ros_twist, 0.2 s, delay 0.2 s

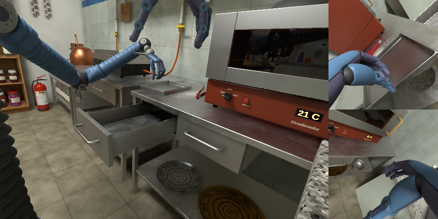R 694 125 997, 0 0 -100, 100 0 0, 116, tips 15 -27 139, 23 111 142, 6 111 142, -11 111 137. L 497 823 800, 13 -8 -99, -87 47 -15, 27, tips 15 -21 144, 23 -63 142, 6 -63 142, -10 -63 137. Camera 774 -248 977, -17 92 -34, 97 21 7

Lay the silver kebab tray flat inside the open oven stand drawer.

right_twist: {linear: {x: 0.000, y: 0.000, z: 0.000}, angular: {x: 0.00, y: 0.00, z: 0.00}}
right_gripper: {position: 0.116}
right_thumb: {thumb_x: 0.000, thumb_y: 0.000, thumb_z: 0.000}
right_index: {index_x: 0.000, index_y: 0.000, index_z: 0.000}
right_middle: {middle_x: 0.000, middle_y: 0.000, middle_z: 0.000}
right_ring: {ring_x: 0.000, ring_y: 0.000, ring_z: 0.000}
left_twist: {linear: {x: 0.000, y: 0.005, z: -0.073}, angular: {x: 0.00, y: 0.00, z: 0.00}}
left_gripper: {position: 0.012}
left_thumb: {thumb_x: 0.000, thumb_y: -0.017, thumb_z: 0.000}
left_index: {index_x: 0.000, index_y: 0.019, index_z: 0.000}
left_middle: {middle_x: 0.000, middle_y: 0.019, middle_z: 0.000}
left_ring: {ring_x: 0.000, ring_y: 0.018, ring_z: 0.000}
